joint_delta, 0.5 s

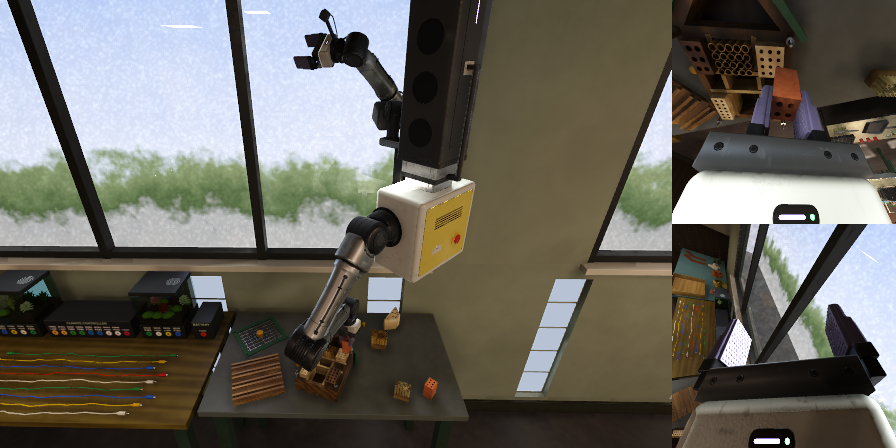R joints 142 -8 -60 60 56 -75 17, 400 175 1212, 90 44 -1, 36 -72 59, 94. L joints -6 47 -61 125 15 -80 -2, 156 199 174, 0 0 -100, -94 -35 0, 28. Torso joints 702. Base. Camera -566 891 1189, 67 -59 -44, -66 -75 0

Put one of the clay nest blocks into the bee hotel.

L552581578426646590452472
